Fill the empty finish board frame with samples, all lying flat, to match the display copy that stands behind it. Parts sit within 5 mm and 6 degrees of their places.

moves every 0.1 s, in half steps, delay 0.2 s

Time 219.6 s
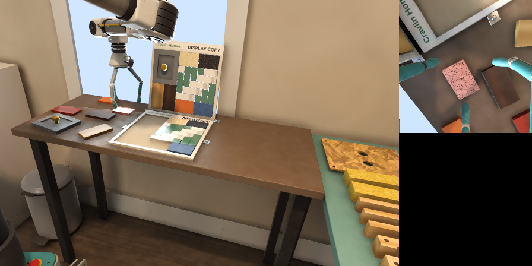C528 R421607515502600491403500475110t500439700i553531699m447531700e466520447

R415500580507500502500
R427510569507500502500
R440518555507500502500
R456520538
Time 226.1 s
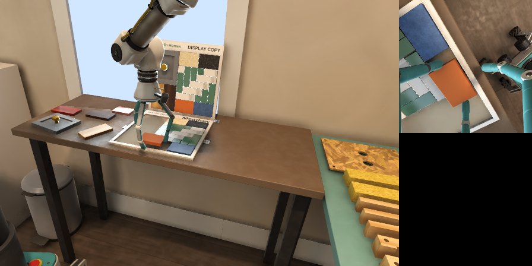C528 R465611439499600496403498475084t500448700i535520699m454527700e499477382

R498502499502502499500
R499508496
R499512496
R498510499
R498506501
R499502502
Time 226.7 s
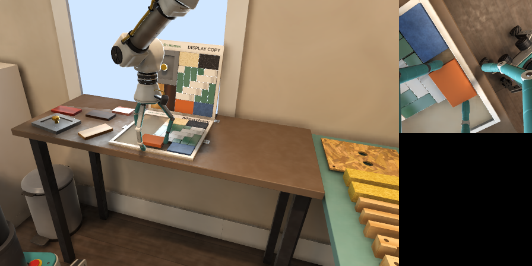C528 R465613438499600497403498476084t500448700i535520699m454527700e499478382

R499502502
R498506501
R498508499
R498510499t500506499m506492499
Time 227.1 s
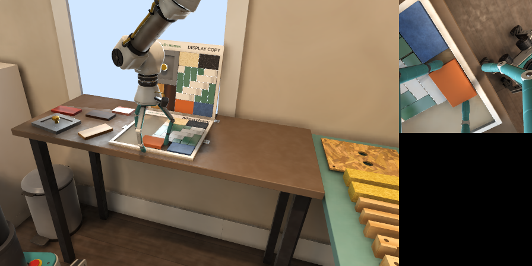C528 R465614439499600497403498476084t500448700i535520699m455527700e499479383

Rt500502500m502497500
R498502499t500499500i501500500m499500500
Rt500499500i501501500m499500500
Rt500498500i502501500m498501500
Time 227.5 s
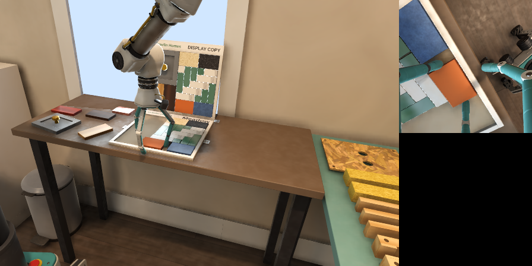C528 R465616439499600497403498476086t500446700i535520699m454528700e499480383

Rt500498500i503502500m498501500
Rt500494500i507504500m495502500
Rt500495500i511507500
Rt500498500i511507500m498501500
Rt500502500m501499500
R497496497499500496500
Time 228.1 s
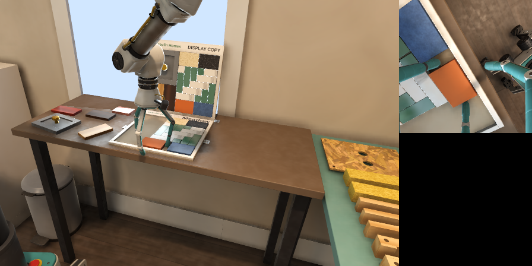C528 R465616439499600497403498476101t500440700i545526699m449530700e499480383

R497490495495500487500
R494482493492500475500
R500484494494500479500
R509490494
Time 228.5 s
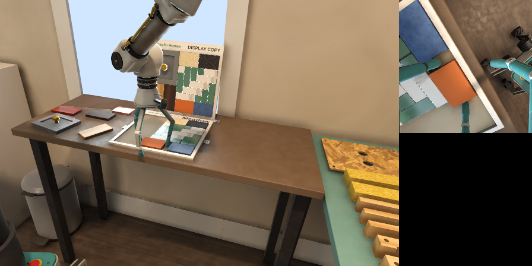C528 R465615438504600495403502476102t500443700i549529699m450529700e499482385

R517496494
R519498493499500498500
R515500494
R511500495
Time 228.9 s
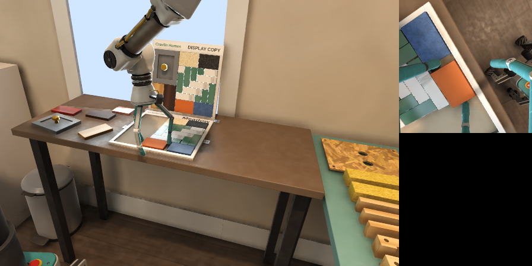C528 R468614437511599494403509476102t500443700i549529699m450529700e499482385

R507498494
hold
Rm501499500
hold
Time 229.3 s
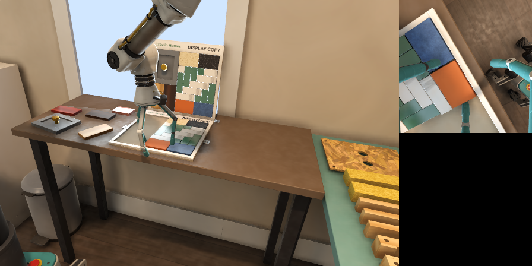C528 R470614437511599493403509476102t500443700i549529699m450529700e499481384

hold
R496490499
R494482500
R490470503500498500500
R487464507500492500500t500503500i497498500m502499500
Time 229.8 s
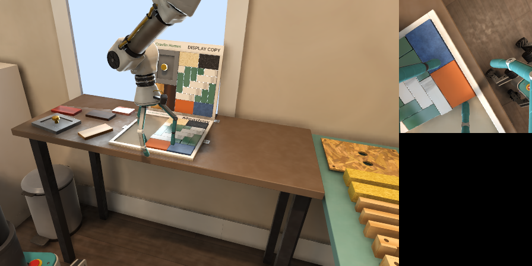C528 R470613437511599493403510476102t500443700i549529699m450529700e499480384

R476466519499484502500t500505500i495497500m504498500
R463472532499478504500t500505500i496497500m504498500
R443482550500472506500t500502500m502499500
R428492564499468504500t500506500i492495500m508495500
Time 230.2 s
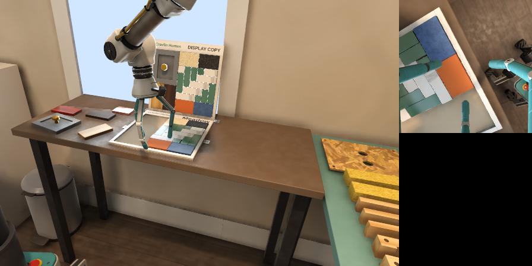C528 R466607440511599494406508468093t500447700i545526699m453527700e499480384

R416498575499468504500t500501500i499500500m501499500
R412500583499468504500i501501500
R410500583500468506500e482576575
R410500581500466506500e475574579
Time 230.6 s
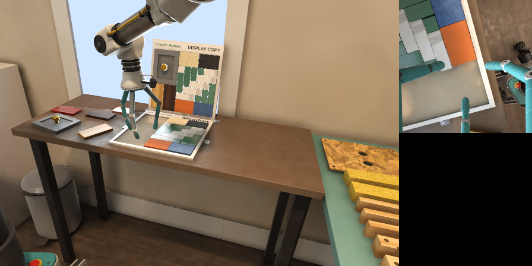C528 R452606453508600495414505450087t500449700i543525699m456525700e498493394

R410498583501466504500e470568582
R408500582501468504500
R408500584501468504500
R410500581501468504500
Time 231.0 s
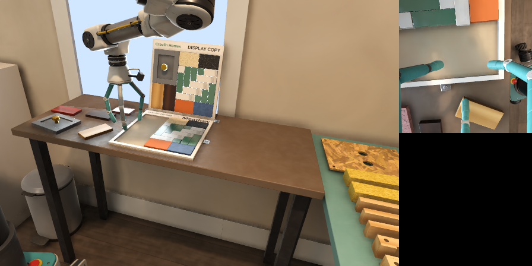C528 R436607469506600496426502433090t500449700i544526699m455526700e493507410

R410500581501468504500
R410498581503468505500
R413498578503468505500
R420500573503468503500
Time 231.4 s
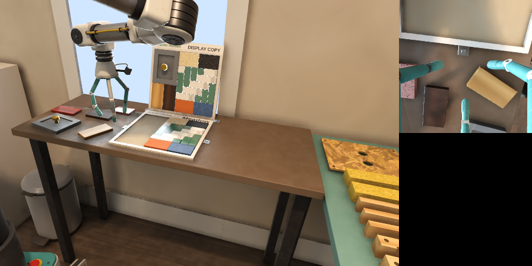C528 R419607484504600497441500419090t500449700i544526699m455526700e483517426

R429510562503466503500
R443518550503468503500
R460518535503472503500
R473514524503478503500
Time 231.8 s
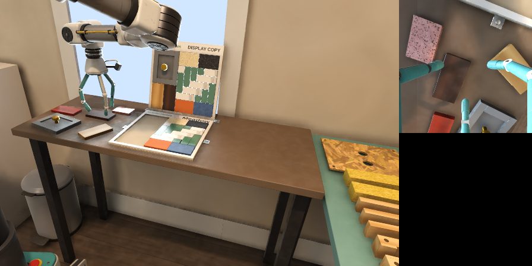C528 R406609497502600499459500409090t500449700i544526699m455526700e473523437

R484506510502486501500
hold
R498498499
hold
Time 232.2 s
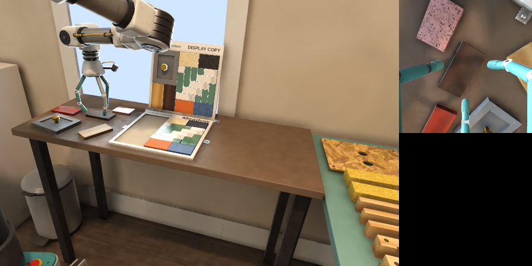C528 R403611500500600500469500405090t500449700i544526699m455526700e470524440

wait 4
R499498496
hold
hold
hold
R498508499
R497520497
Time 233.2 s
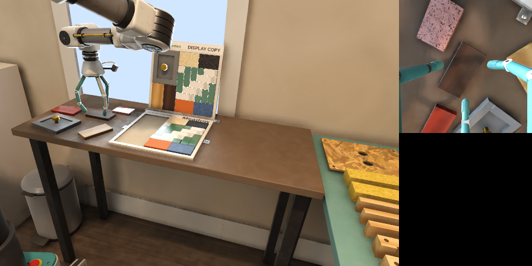C528 R403611500500600500469500405090t500449700i544526699m455526700e470524440

R497526497
R497524497
R498518499
R498512499
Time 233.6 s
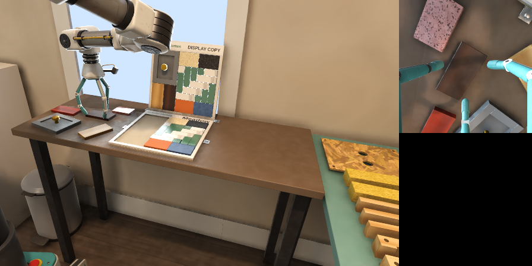C528 R403615500500600500469500405090t500449700i544526699m455526700e469526439

hold
hold
hold
Rt500506500i495497500m505497500
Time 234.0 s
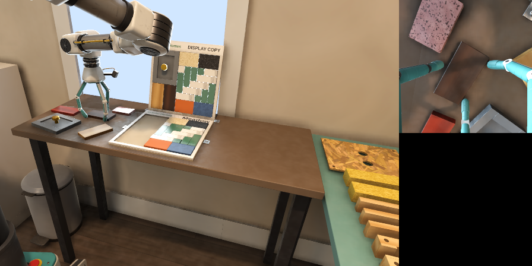C528 R403617500500600500469500405090t500449700i544526699m455526700e469527439

Rt500511500i490494500m510495500
Rt500512500i490494500m510494500
Rt500504500i495497500m505497500
Rt500505499i495496499m505496499
Ri496496499m504496499
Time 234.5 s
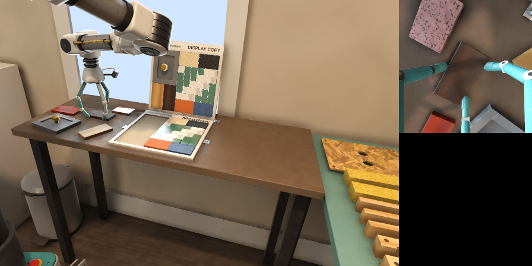C528 R403617500500600500469500405073t500457700i536522699m464522700e469527439

R498494499t500508499i495494499m506495499
R498486499m504495499
R499476498501502502500t500507499i494495499m505495499
R501466496500506500500
R508464490500514500500
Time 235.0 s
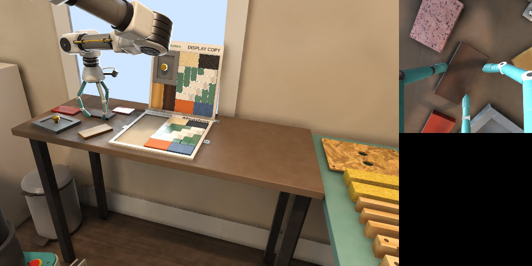C528 R403616500500600500469500405069t500457699i534521699m466521699e469526439

R516466481500526500500i498496500
R526476473500536500500
R536486464500542500500
R544494455498544501500i499495500m502494500
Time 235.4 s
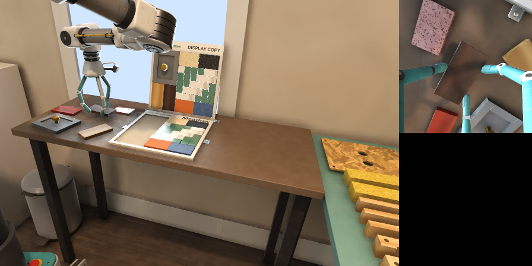C528 R405610497500600500456500410068t500457699i532521699m467522699e473524436

R549498450498544501500
R552498447500544500500
R553498449500544500500
R553498449500544500500
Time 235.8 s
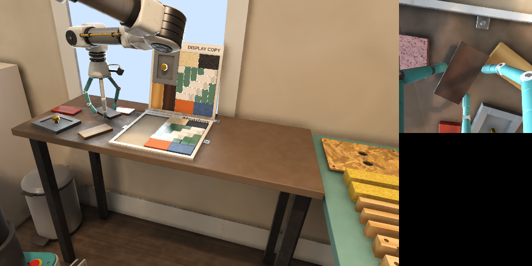C528 R414610489500600500432500426068t500457699i532521699m467521699e480521427

R553498449500544500500
R552498447499546498500
R552496447499546498500i500495499m501493499
R550496448498544501500
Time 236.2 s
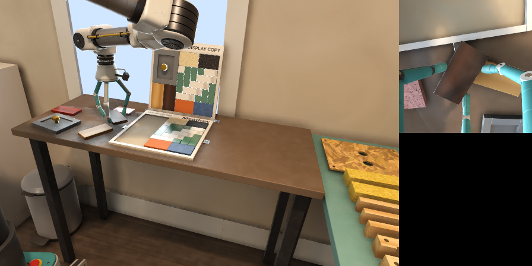C528 R425610480500600500414500448068t500457699i532521699m467521699e487516417

R553498449498544501500
R552498447500544500500
R553498449500544500500
R551496450500544500500i501495500
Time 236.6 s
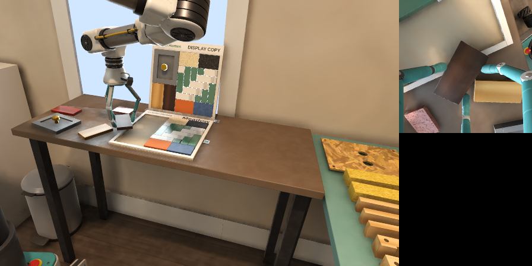C528 R434610470500600500403500474068t500456699i532520699m467520699e493509407

R548496452500544500500
R542498456500544500500
R536500462500546500500
R527502470500542500500
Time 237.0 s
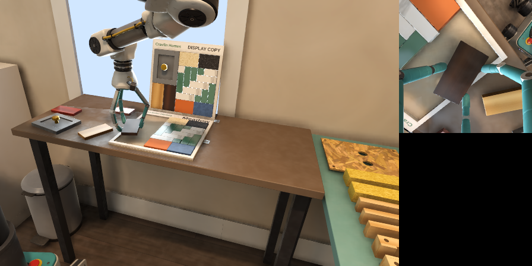C528 R444610462500600500400500502068t500456699i533520699m467520699e497499398

R518502481500536500500
R509502487500524500500
hold
hold
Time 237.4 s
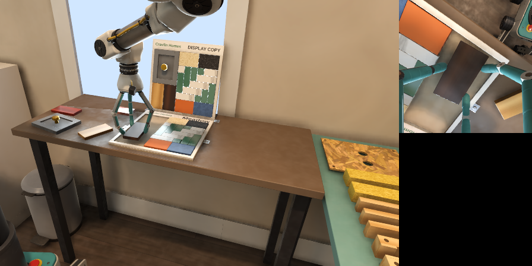C528 R448611458500600500403500526068t500456699i533520699m467520699e498495394

hold
R498504499499502498500
R498510499499504498500
R498516499
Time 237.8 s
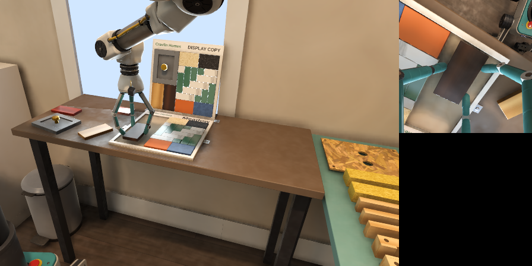C528 R448611458500600500404500527068t500456699i533520699m467520699e498495394

R498520499500502500500
R497518497
R497514495t500506500i501497500m501496500
R498506494t500502500i500499500m500499500
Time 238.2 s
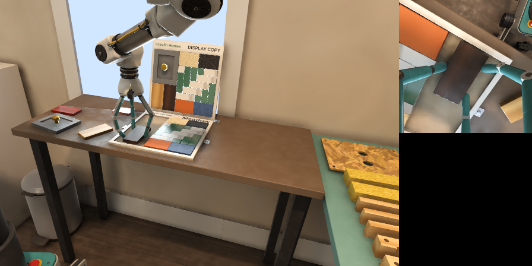C528 R448615458500600500404500529068t500456699i533520699m467520699e498498395

Rt500499500i501500500m499500500
Rt500499500i501501500m499501500
R498498499t500498500i502501500m498501500
Rt500498500i503501500m497501500
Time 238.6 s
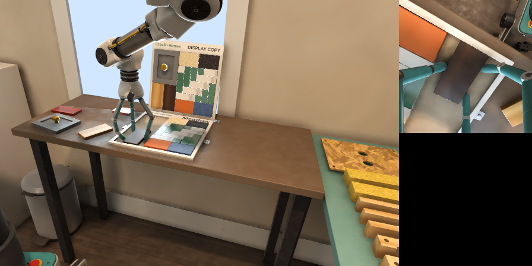C528 R448616457500600500404500529071t500454700i533521699m466522699e498498395

Rt500496500i504502500m496501500
Rt500498500i505502500m495502500
Rt500501500i505502500m496502500
Rm497501500
R497498497499500498500i502501501
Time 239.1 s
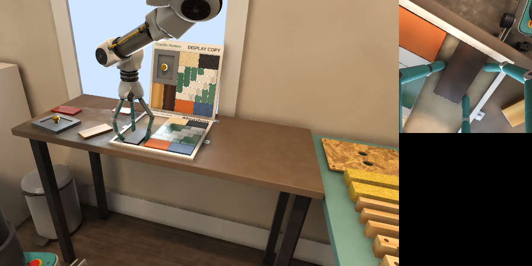C528 R448616457500600500404500529080t500451700i539523699m461524699e498498395

R496494499497498490500
R494490500495498481500
R492488500493498475500
R495490497492498475500
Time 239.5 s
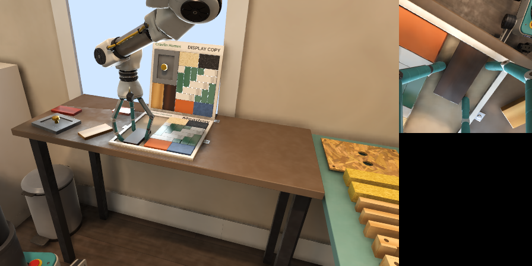C528 R448615457505600498404505528081t500453700i541524700m460524699e497501397

R503494495495500483500
R513496495497500490500
R521498493
R525498492
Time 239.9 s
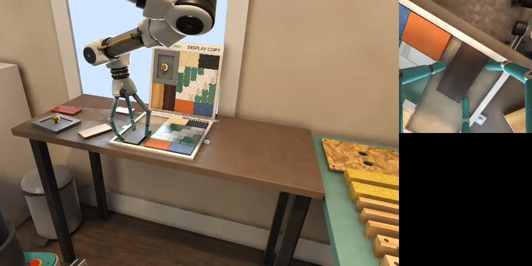C528 R449614457516599495405517527081t500453700i541524700m460524699e495506400

R521500493
R513500495
R507498494
hold
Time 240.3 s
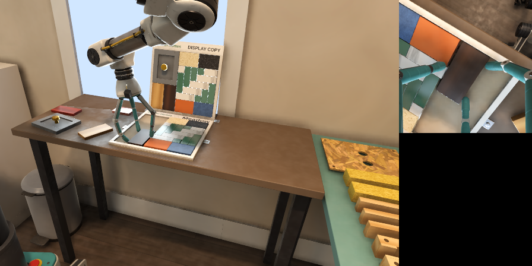C528 R453615456517598495405518527081t500453700i541524700m460524699e496503399

hold
R498498499
hold
R498496499
R496490499
R496480499
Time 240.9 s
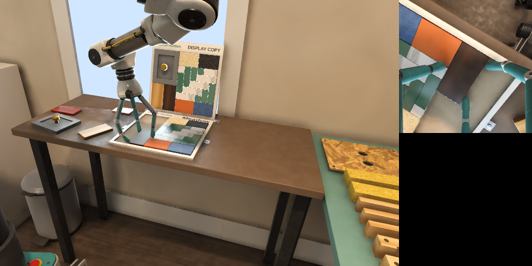C528 R454615455517598495405518527082t500453700i541524700m459524699e496503398

R494472500500498500500
R490464501501496502500t500497500i503501500m497501500
R480464503501490504500t500492500i508504500m493504500
R469466508502486508500t500486500i512506500m488507500
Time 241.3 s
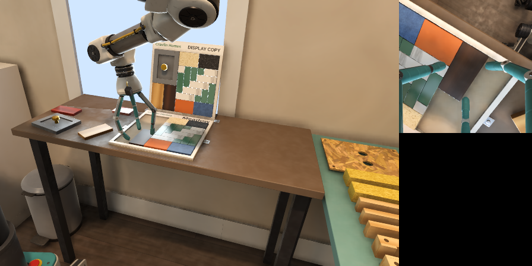C528 R453611456517598495405517526082t500452700i541524700m459524699e497501398

R454478512503482510500t500484500i514508500m486508500
R441490518501480510500t500483500i515509500m485509500e495512520
R431500520501480510500t500483500i515509500m485509500
R427502523503480510500t500489500
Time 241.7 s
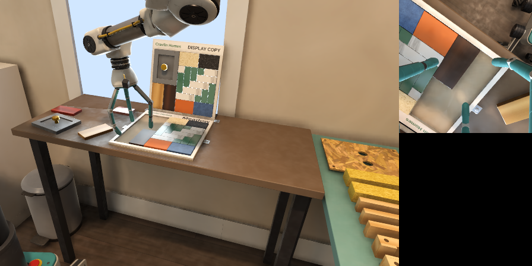C528 R446607458512599498402512516120t500433700i557533700m443533700e496501399

R425500522504480509500
R425498520504478509500
R425498520504478509500
R425498522504480509500
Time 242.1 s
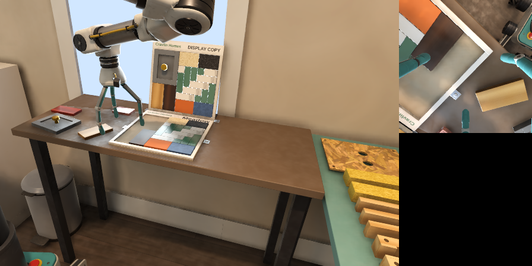C528 R432607463506600501400506504142t500422700i567539700m433539700e494508405

R425498522504480509500
R425498522504480509500
R429502521506478509500
R435506519506480509500
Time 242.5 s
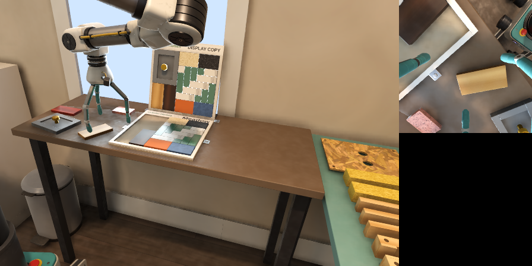C528 R418607467500600503400500490142t500422700i567539700m433539700e490515412

R444510515506480509500
R454512512506480509500
R465512509506482507500
R476508504505486505500
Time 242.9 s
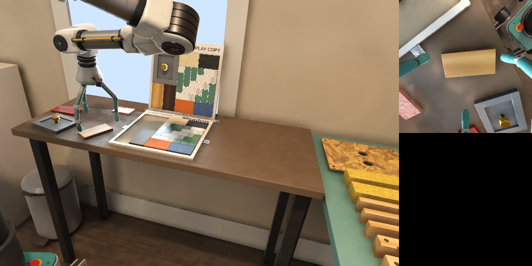C528 R407609471494600507403496477142t500422700i567539700m433539700e486521416

R488502501503492503500
R494498500
hold
hold
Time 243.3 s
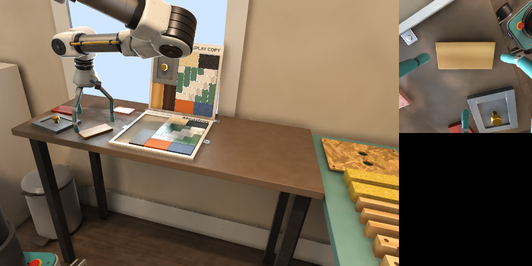C528 R404610472491599508404494471142t500422700i567539700m433539700e485522416

hold
R498510499t500502500i499499500m502498500
R498522501i498499500m503498500
R498528499t500506501i493496501m508495501
R498524499t500500499i501500500m501500500
R497518497t500504500i495497500m505497501
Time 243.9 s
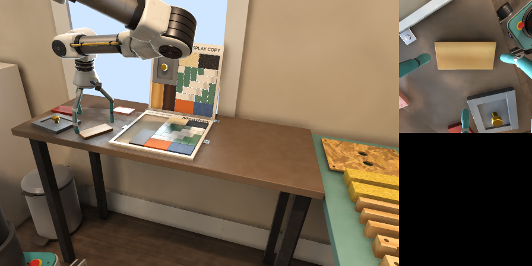C528 R404613472491599508404494471138t500424700i566538700m435537699e484523416

R499512498t500498500i502501499m497502500
R499506498t500499500
Rm496502499
hold
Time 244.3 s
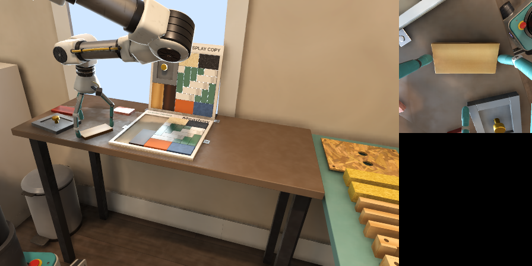C528 R404616472491599508404494471133t500426700i563536700m438536700e484525416

Rt500502500i498499500m501499500
Rt500505500i496498500m504498500
Rt500505500
Rt500505500i496498500m504498500
Rt500505500i496498500m504498500
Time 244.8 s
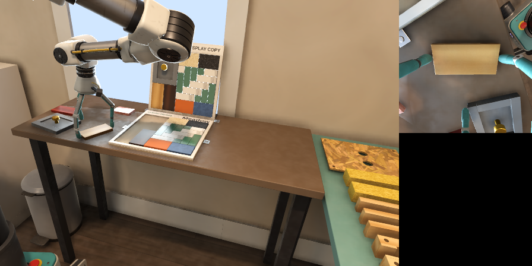C528 R404616472491599508404494471131t500429699i562536700m438536700e484525416

Rt500501500i500499500m504497500
Rt500503500i497497500m502499500
Rt500506501i492494501m506496501
R498496499
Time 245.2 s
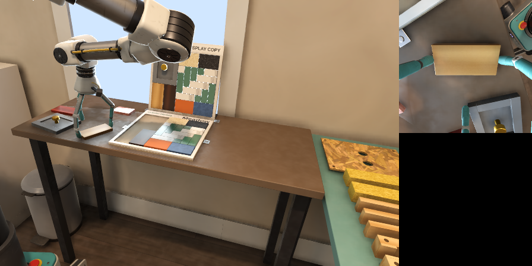C528 R404617472491599508404494471125t500431699i561536699m443533700e484525416

R498490499t500508501i491493501m506497501
R498482499
R501472498500496500500t500507500i493491501m502499500
R509466496500492500500
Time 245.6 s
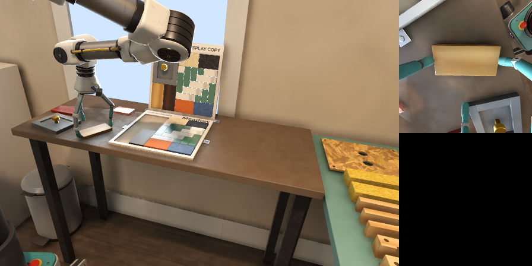C528 R404615472491599508404494471118t500432700i559537700m449530701e484524416

R525466493500484500500
R543472489499478498500
R569482486499472498500
R586490482500470500500
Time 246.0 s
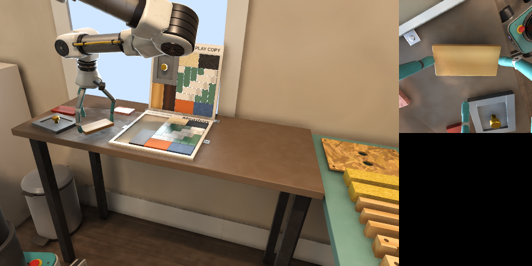C528 R408610471490599507407494463117t500433699i559537700m449529701e488519414

R596494481500468500500
R596496479500468500500
R584498482500468500500
R570498484500470500500i494490501
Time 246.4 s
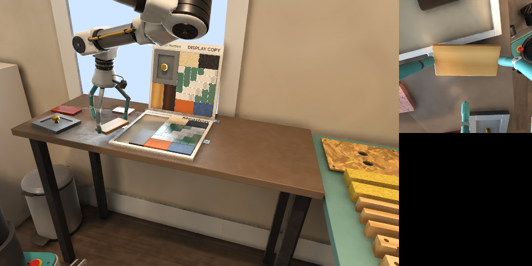C528 R425609468489599505416494446117t500433699i559537700m449529701e494506404

R549502489500474500500
R531504492500480500500
R515504496500488500500
R505500497499494498500
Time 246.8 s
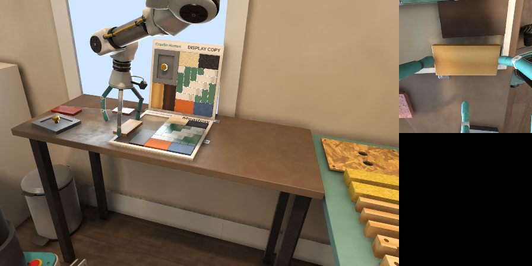C528 R436610466488599504427494432118t500433699i560536700m449529701e497499399

hold
hold
hold
R496502501
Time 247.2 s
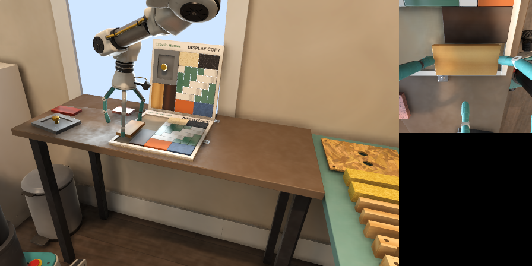C528 R437610465488599503429494430118t500433699i560536700m449529701e497499399

R496508501
R496512501
R498512499
hold
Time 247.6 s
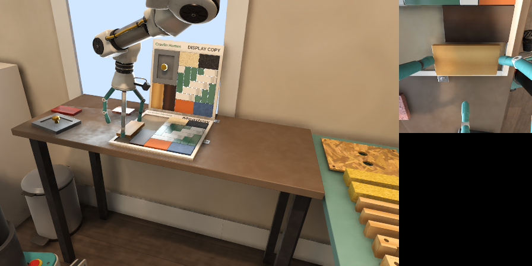C528 R436611466489599503429494430118t500433699i560536700m449529701e497500399

R501502498
R501502498
R499506498
R498510499
